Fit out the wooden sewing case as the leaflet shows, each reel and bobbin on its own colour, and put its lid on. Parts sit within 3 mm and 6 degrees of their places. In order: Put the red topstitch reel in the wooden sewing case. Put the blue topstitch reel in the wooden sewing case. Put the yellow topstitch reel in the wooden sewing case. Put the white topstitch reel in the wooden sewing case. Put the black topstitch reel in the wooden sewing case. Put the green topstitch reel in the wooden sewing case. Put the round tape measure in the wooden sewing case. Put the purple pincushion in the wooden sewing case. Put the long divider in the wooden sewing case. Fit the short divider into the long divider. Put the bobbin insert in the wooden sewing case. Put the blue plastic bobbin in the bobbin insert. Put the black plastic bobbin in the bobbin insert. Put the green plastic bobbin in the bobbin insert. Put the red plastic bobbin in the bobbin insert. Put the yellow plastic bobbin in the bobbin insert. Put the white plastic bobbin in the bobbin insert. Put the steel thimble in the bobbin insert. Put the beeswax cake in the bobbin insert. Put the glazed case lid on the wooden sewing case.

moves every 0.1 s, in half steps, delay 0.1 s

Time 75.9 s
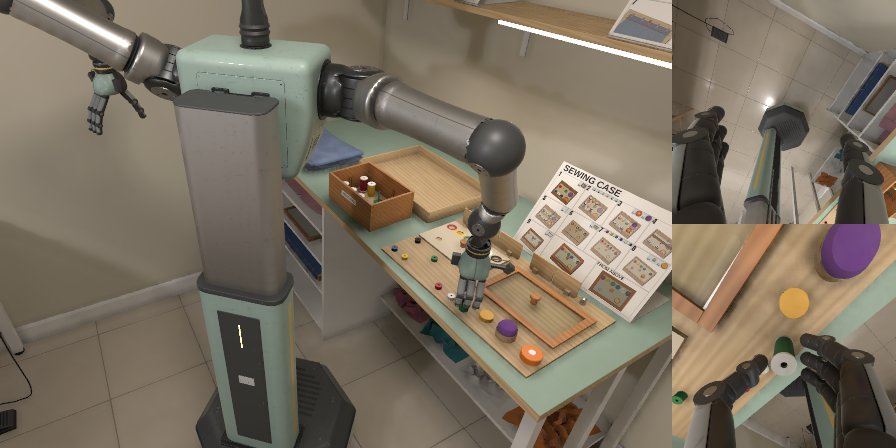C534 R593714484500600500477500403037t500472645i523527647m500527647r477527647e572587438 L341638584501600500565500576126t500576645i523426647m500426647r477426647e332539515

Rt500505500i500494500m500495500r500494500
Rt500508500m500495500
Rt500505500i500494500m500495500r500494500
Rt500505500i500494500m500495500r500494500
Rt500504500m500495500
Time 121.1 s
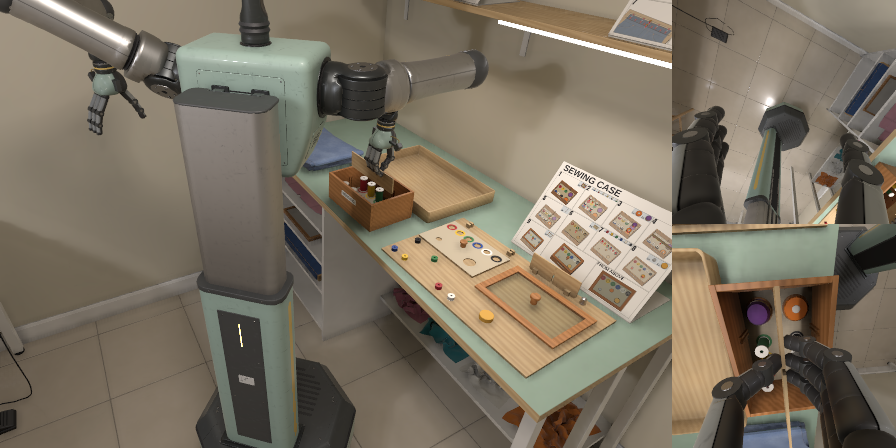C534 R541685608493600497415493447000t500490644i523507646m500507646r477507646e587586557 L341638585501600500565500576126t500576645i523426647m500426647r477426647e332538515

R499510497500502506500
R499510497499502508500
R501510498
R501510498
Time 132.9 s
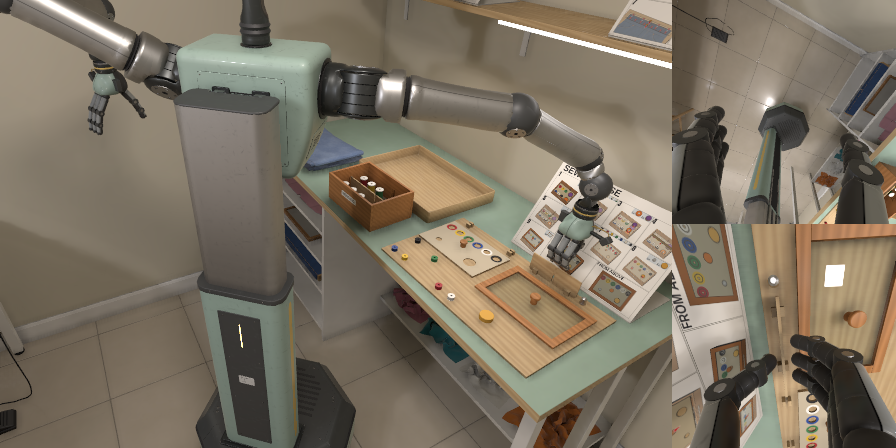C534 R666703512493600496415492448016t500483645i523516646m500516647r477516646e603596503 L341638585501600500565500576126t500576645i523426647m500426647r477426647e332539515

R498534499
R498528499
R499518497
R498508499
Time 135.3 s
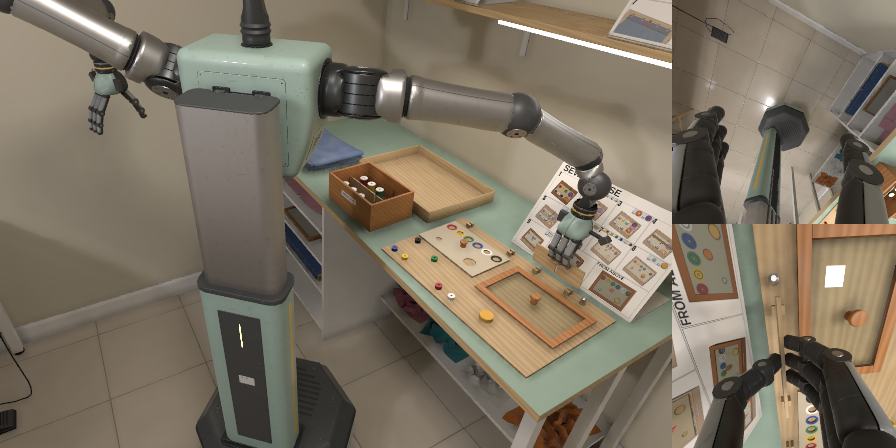C534 R665701513494600496416493447000t500490645i523507646m500507647r477506646e603595502 L341638585500600500565500576126t500576645i523426647m500426647r477426647e332539515

R454426532502488501500
R440440546500482500500
R428452556499476502500
R421468562499470502500
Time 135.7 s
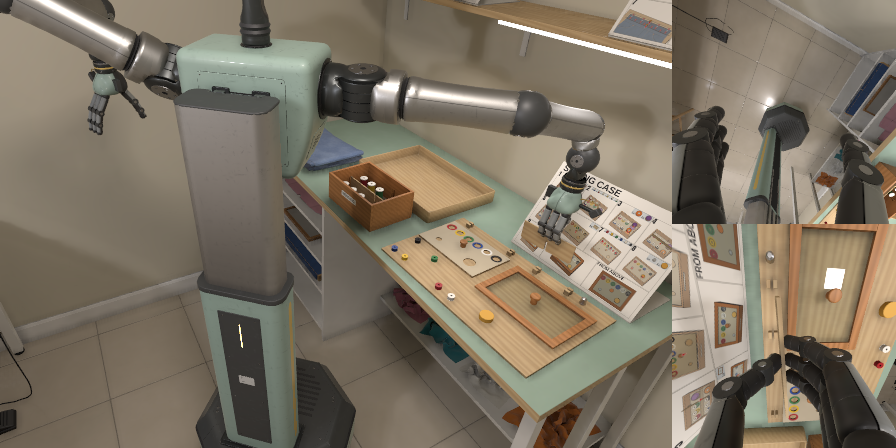C534 R654687521494600496422493438000t500490645i523507646m500507647r477506646e601589488 L341638584501600500565500576126t500576645i523426647m500426647r477426647e332539515

R417478567500466500500
R416490564500464500500
R416496564499464502500
R416498564499464502500
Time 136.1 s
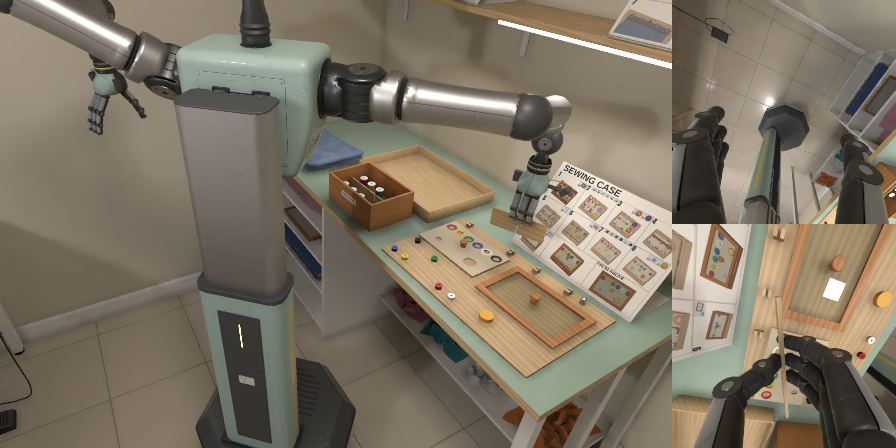C534 R639683534496600495438493422000t500490645i523507646m500507647r477506646e600589483 L341638585501600500565500576126t500576645i523426647m500426647r477426647e332539515

R416498564501462503500
R414498564501462503500
R416498564500464500500
R416498564500464500500
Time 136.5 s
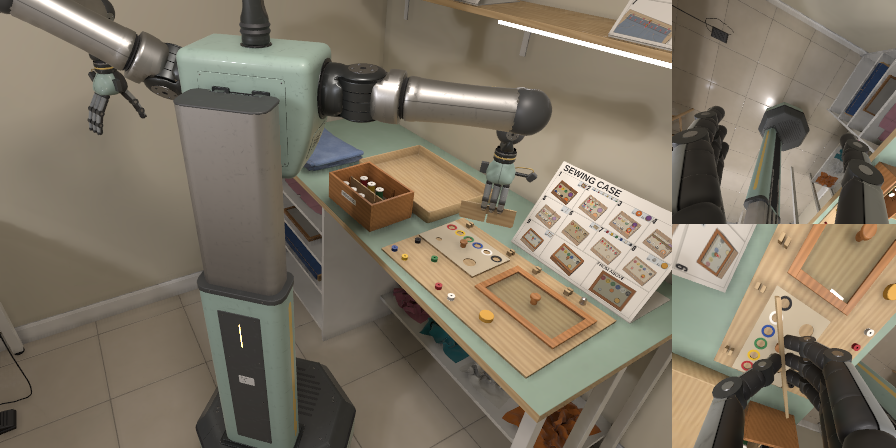C534 R618683550497600493465492407000t500490645i523507646m500507647r477506646e602588488 L341638585501600500566500576126t500576645i523426647m500426647r477426647e332539515

R416498564502462501500
R416498564501462503500
R417498563499464502500m500491496e505492570
R416498564500464500500e502488575
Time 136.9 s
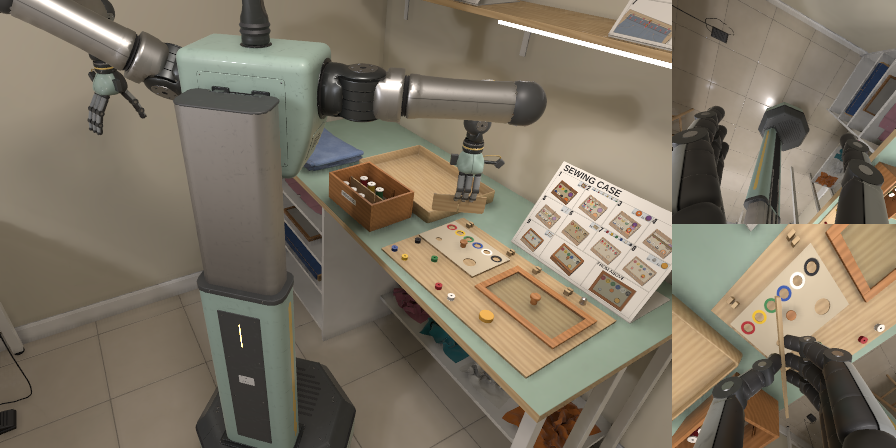C534 R600683565499600492493492401000t500490645i523507646m500507647r477506646e603588500 L341638585501600500565500576126t500576645i523426647m500426647r477426647e332539515

R416498564500464500500e499490583
R418498563500464500500
R417498563502462501500e487490587
R417498563501462503500e481484591
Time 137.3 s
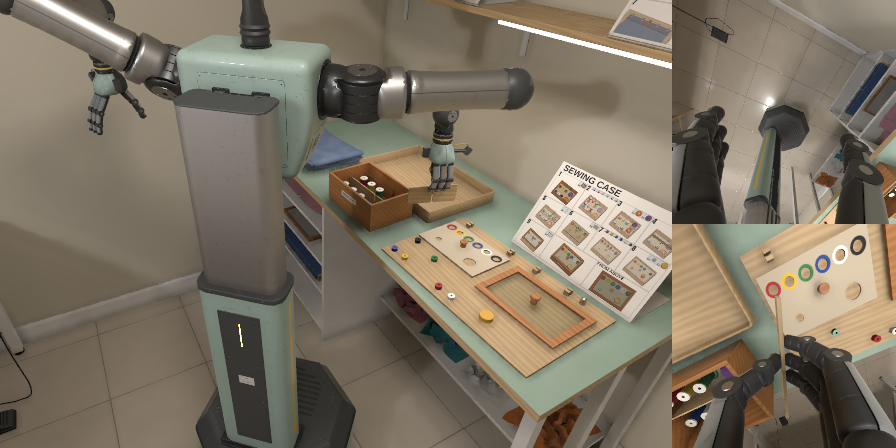C534 R582683579502600492521492403000t500490645i523507646m500506647r477506646e603586518 L341638585501600499565500576126t500576645i523426647m500426647r477426647e332539515

R418498563499464502500e474482597
R415498566500468500500e463478604
R416500564502474501500e457480597
R415498566502480501500e452484593
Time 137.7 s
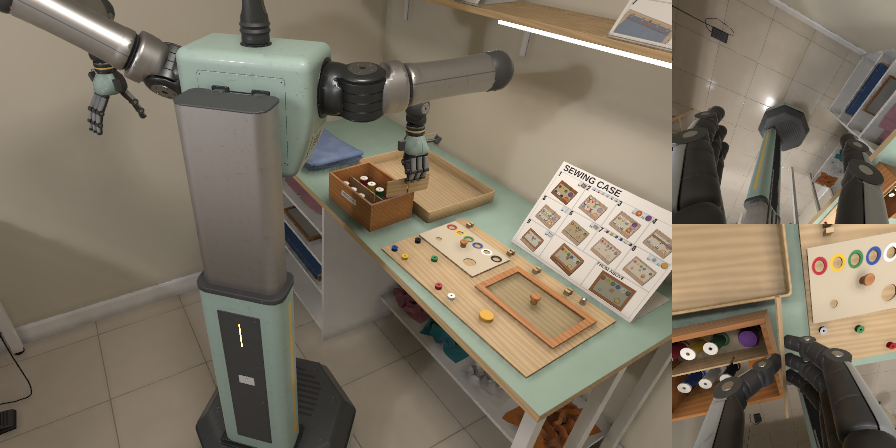C534 R564683594504600493545492411000t500490645i523507646m500506647r477506646e597582539 L341638585501600500566500576126t500576645i523426647m500426647r477426647e332538515

R418498563500486500500
R422500558
R433502552502498501500e450496565
R455506534e459490547
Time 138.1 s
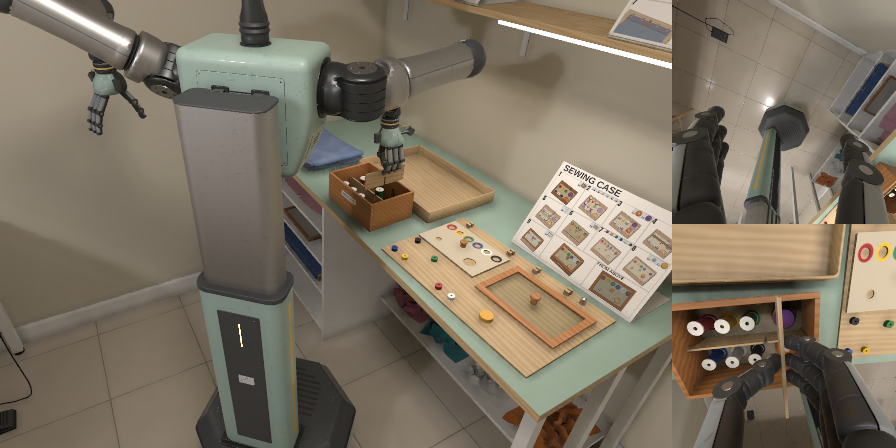C534 R546683608504600493553492415000t500490645i523507646m500506647r477506646e585580559 L341638585501600500566500576126t500576645i523426647m500426647r477426647e332538515

R477510517e475494527
R492506503e489498511
R501502498
hold
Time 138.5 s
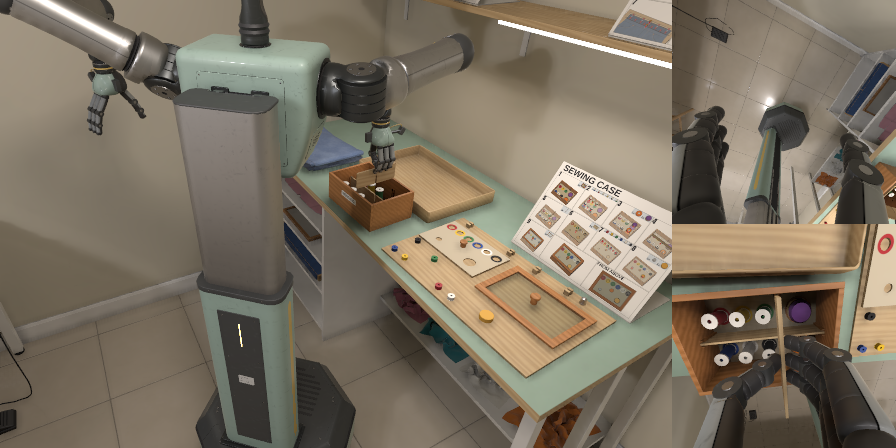C534 R541685612504600494553492415000t500490645i523507646m500506647r477506646e579579566 L341638585501600500565500576126t500576645i523426647m500426647r477426647e332539515

hold
hold
hold
hold
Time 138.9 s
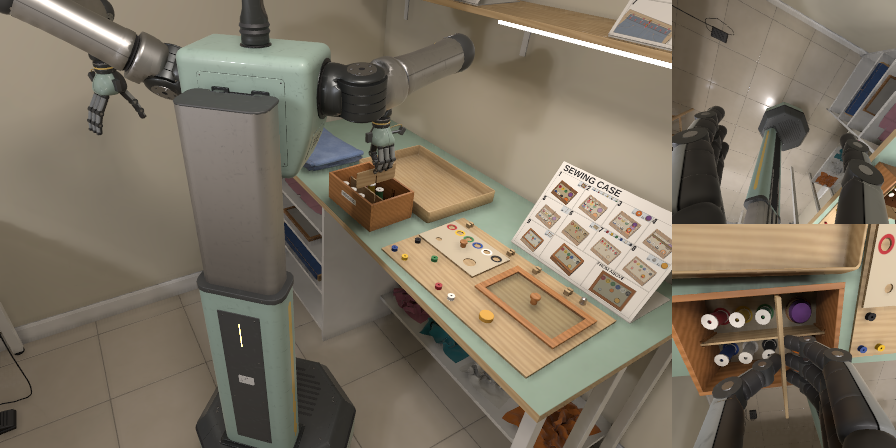C534 R541685612504600494553493415000t500490645i523507646m500506647r477506646e579579566 L341638585501600500565500576126t500576645i523426647m500426647r477426647e332539515

R504498495
hold
hold
hold
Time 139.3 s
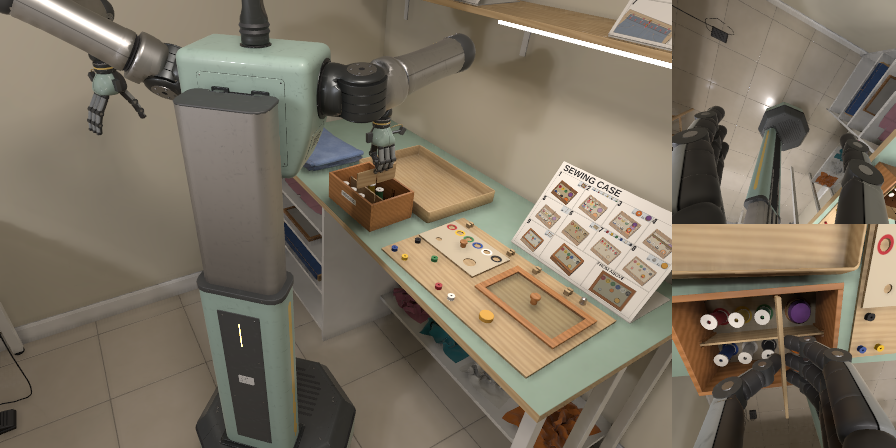C534 R541685612504600494553493415000t500490645i523507646m500506647r477506646e580579566 L341638585501600500565500576126t500576645i523426647m500426647r477426647e332539515

R501500498
R501504498498500499500
R500508496496498499500
R500510496496498499500
R501510496496498499500
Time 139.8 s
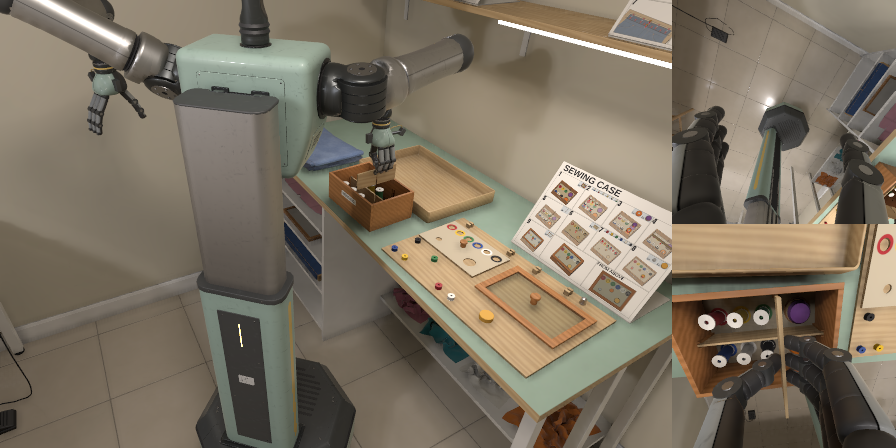C534 R541686611505600492553491416000t500490645i523507646m500506647r477506646e579579567 L341638585501600500565500576126t500576645i523426647m500426647r477426647e332539515

R501510496
R501510496
R501510498
R501510498
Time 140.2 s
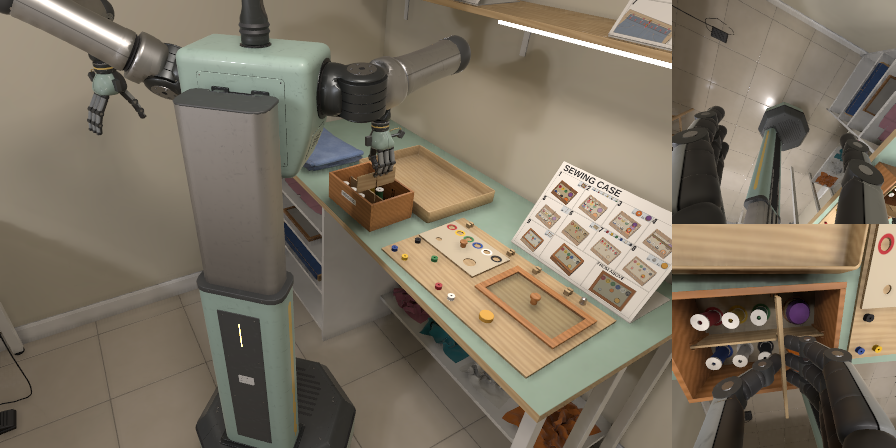C534 R541688611505599491554489417000t500490645i523507646m500506647r477506646e578581568 L341638585501600499566500576126t500576645i523426647m500426647r477426647e332539515

R501510498
R501510498
R501510498
R501510496
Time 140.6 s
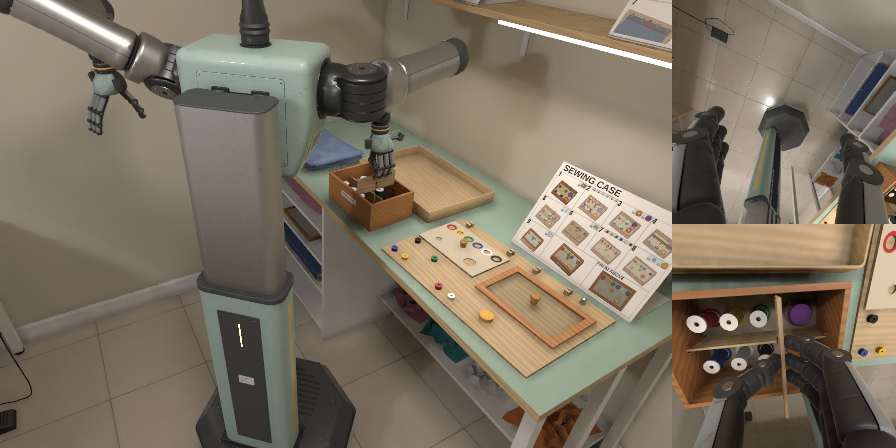C534 R541691611505599491554489417000t500490645i523507646m500506647r477506646e577582568 L341638585501600500565500576126t500576645i523426647m500426647r477426647e332539515

R501510496
R501510498
R501508498
R501508498
